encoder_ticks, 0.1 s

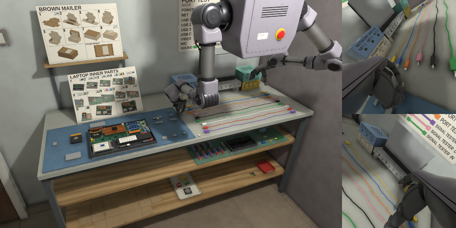R joints -37 43 125 26 -44 13, 320 -370 173, 0 0 -100, 97 25 0, 96, tips 15 -12 123, 26 105 124, 5 106 125, -16 106 122, -40 102 103. L joints -12 -2 95 28 -60 -57, 361 179 15, 0 0 -100, -69 73 0, 1, tips 15 -34 108, 22 -56 109, 5 -45 64, -12 -42 58, -27 -39 53. Torso joints 628. Base. Camera -855 735 814, 80 -32 -52, -37 -93 0
1626,2542,3471,2341,1544,2198,96,15,-12,123,26,105,124,5,106,125,-16,106,122,-40,102,103,1917,2026,3127,2371,1367,1403,1,15,-34,108,22,-56,109,5,-45,64,-12,-42,58,-27,-39,53,628,0,0,2048

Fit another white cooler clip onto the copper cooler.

1626,2542,3471,2341,1544,2199,96,15,-12,123,26,105,124,5,106,125,-16,106,122,-40,102,103,1905,2023,3183,2357,1327,1426,0,16,-39,106,22,-52,107,5,-45,64,-11,-41,59,-27,-38,53,628,0,0,2048
